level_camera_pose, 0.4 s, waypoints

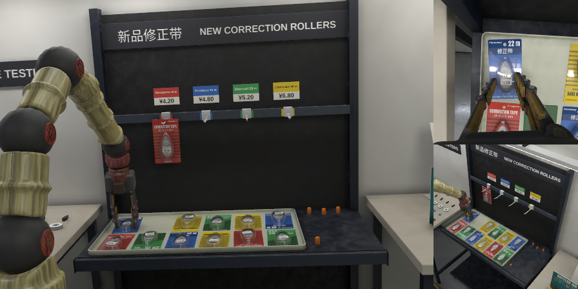R -334 535 1608, 0 98 20, 100 0 5, 46. Base. Camera 566, -1 18 98, 100 5 0
R416634652500598520600500505046 B500500500

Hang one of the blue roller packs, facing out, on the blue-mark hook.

R418624648487598514599512508045
